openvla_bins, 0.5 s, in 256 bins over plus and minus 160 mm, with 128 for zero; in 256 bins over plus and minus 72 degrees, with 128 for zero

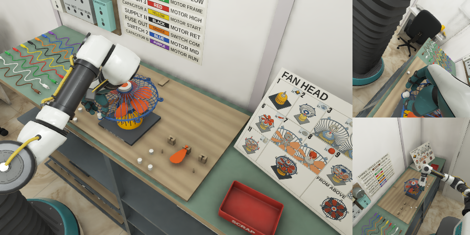R -232 -19 799, -2 69 73, -89 -35 30, 21, tips 15 29 124, 24 64 125, 7 66 125, -10 40 66, -22 39 59. Base. Camera 731, 1 -69 -72

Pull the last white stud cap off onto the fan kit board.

127 133 134 128 128 128 53 128 128 129 128 127 128 128 126 129 128 128 129 128 128 128 128 128 128
